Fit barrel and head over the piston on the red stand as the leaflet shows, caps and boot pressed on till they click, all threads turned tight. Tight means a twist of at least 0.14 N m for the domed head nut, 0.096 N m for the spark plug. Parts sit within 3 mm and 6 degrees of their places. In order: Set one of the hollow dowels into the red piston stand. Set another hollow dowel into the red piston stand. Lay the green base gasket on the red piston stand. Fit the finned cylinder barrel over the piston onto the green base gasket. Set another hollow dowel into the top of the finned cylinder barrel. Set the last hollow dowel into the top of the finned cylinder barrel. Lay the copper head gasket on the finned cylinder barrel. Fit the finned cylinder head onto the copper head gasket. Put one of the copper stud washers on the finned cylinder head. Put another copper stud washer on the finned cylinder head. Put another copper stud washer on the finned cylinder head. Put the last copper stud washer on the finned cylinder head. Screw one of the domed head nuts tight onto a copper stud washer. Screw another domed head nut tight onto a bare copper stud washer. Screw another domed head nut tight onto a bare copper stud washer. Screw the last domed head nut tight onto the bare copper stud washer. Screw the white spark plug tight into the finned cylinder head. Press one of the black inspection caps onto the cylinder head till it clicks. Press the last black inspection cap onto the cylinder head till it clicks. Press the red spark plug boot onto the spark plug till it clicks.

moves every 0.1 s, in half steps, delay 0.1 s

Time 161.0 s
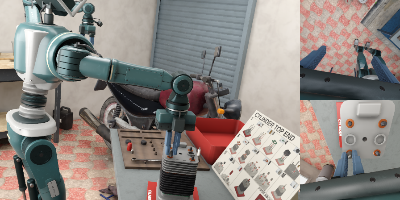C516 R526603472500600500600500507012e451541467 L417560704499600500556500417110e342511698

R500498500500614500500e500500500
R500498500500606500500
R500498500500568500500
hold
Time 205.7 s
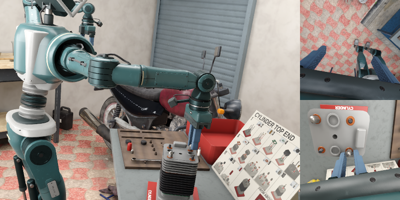C516 R545603488500600500476500597019e471546474 L417560704500600500556500417110e342511698

hold
R500500500500504500481
R500500500500514500500
R500500497500552500500
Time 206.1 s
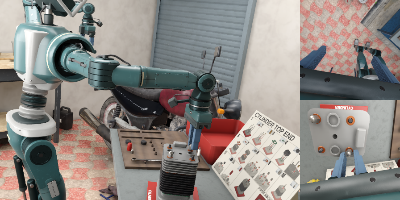C516 R545603488500600500481500598014e471547474 L417560704500600500556500417110e342511698

R500500497500588500500
R499500496500606500500
R498500497500608500500
R498500497500608500500
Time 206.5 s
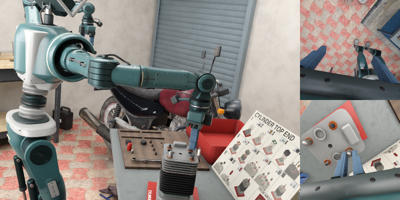C516 R545603487500600500552500586012e471546474 L417560704500600500556500417110e342511698

R496500498503608500500e498504497
R496500498503610500500
R494500499500610500500
R496500501500608500500
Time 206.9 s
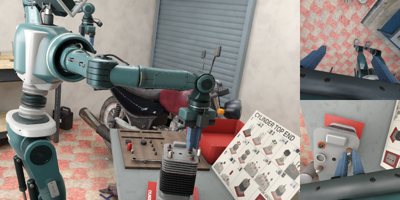C516 R544603487500600500598500520012e470547473 L417560704500600500556500417110e342511698

R496500501501600502500
R497500502501564502500
hold
hold
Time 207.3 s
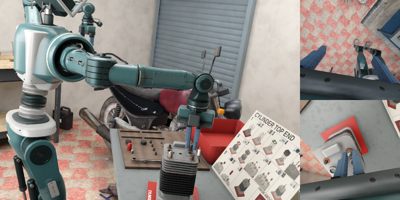C516 R544603487500600500596500472012e469546473 L417560704500600500556500417110e342511698

R500500500500500500500
hold
R500500500500492500510
R503500500500454500507
R506500501500412500500e503508500
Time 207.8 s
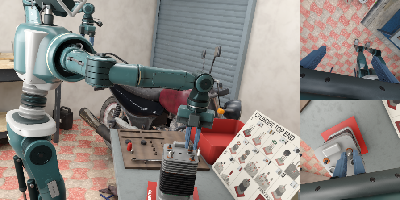C516 R544603487500600500598500479020e469546473 L417560704500600500556500417110e342511698

R506500501500394500500
R506500501500390500500
R504500502499388498500
R502500503499390498500
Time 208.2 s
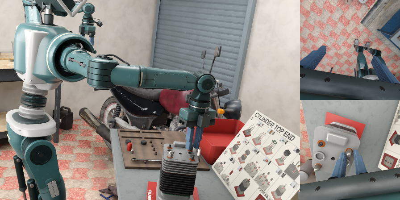C516 R545603487500600500577500564019e471547474 L417560704499600500556500417110e342511698

R502500503500390500500
R504500505500390500500
R502500506500390500500
R499500506499398498500e502504499
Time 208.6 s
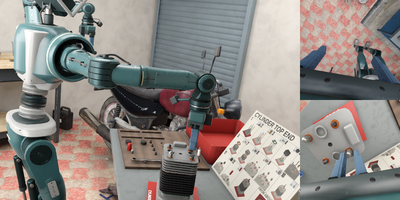C516 R545603488500600500505500600019e471546474 L417560704499600500556500417110e342511698

R500500503500436500500
R500500500500476500500
R500500500
hold
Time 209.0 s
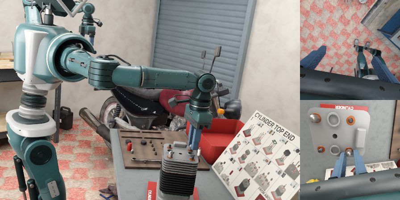C516 R545603489500600500476500597019e471547474 L417560704500600500556500417110e342511698

R500500500500502500481
R500500500500504500500
R500500500500514500500
R499500498500552500500
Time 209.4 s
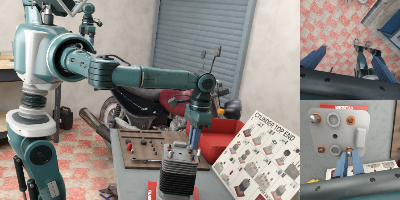C516 R545603488500600500479500598013e471547474 L417560704500600500556500417110e342511698

R500500497500590500500
R499500496500606500500
R498500497502608499500
R496500498501608502500e495504496
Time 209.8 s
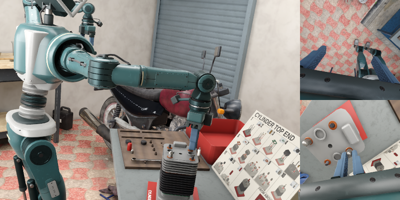C516 R545603487500600500552500586012e471546474 L417560704500600500556500417110e342511698

R496500498501608502500
R494500499501608502500
R494500499500610500500
R494500502500608500500
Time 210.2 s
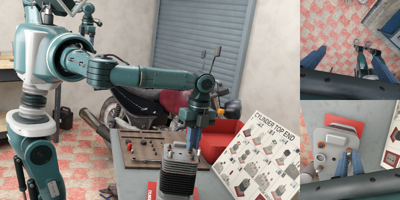C516 R544603487500600500598500520012e470546473 L417560704499600500556500417110e342511698

R494500502500602500500
R497500502501564502500
hold
hold
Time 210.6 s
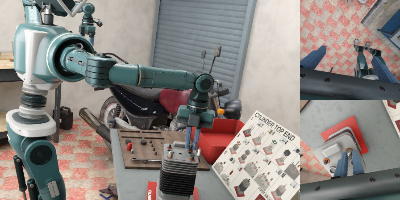C516 R543603487500600500596500472012e469546473 L417560704499600500556500417110e342511698

hold
R503500500502454499510e502508499
R504500502502408499507
R507500502500390500500
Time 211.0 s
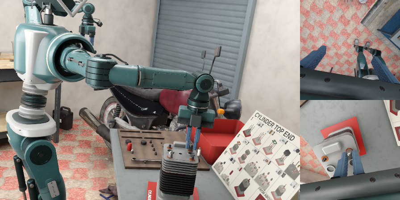C516 R544603487500600501600500505019e470547473 L417560704500600500556500417110e342511698

R506500501498390501500
R504500502500390500500
R504500502499388498500
R502500503499388498500
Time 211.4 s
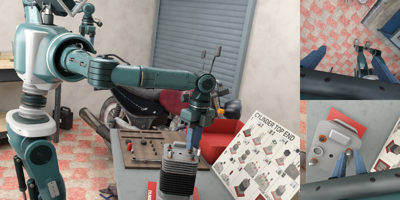C516 R545603487500600500563500578019e471547474 L417560704500600500556500417110e342511698

R504500505500390500500
R502500506500390500500e502508499
R501500504500398500500
R500500503500434500500
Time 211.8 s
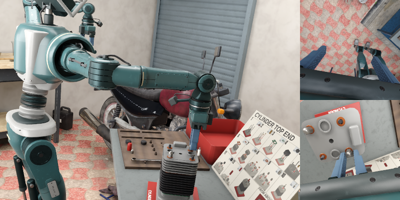C516 R546603488500600500487500599019e471548474 L417560704499600500556500417110e342511698

R498500501
hold
hold
R500500500500504500481
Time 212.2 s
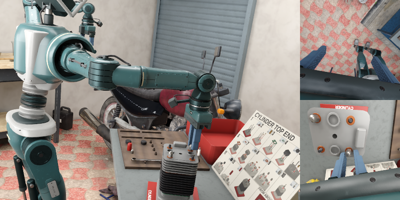C516 R545603489500600500476500597019e471547474 L417560704500600500556500417110e342511698

R500500497500514500500
R500500497500552500500
R500500497500590500500
R499500496500604500500
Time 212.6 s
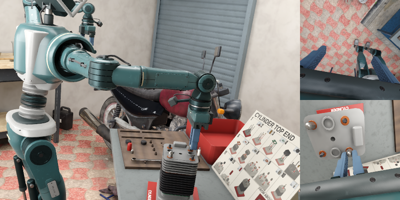C516 R545603488500600500514500599013e471547474 L417560704500600500556500417110e342511698

R498500497500606500500
R496500498500610500500
R496500498502610499500
R494500499502610499500e494504495
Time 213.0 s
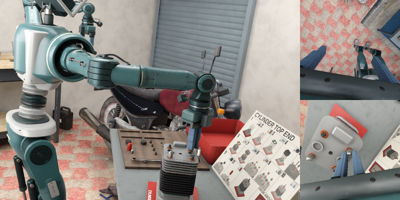C516 R545603487500600500582500557012e470546474 L417560704499600500556500417110e342511698

R494500499501608502500
R496500501501606502500
R494500502501600502500
R497500502500564500500
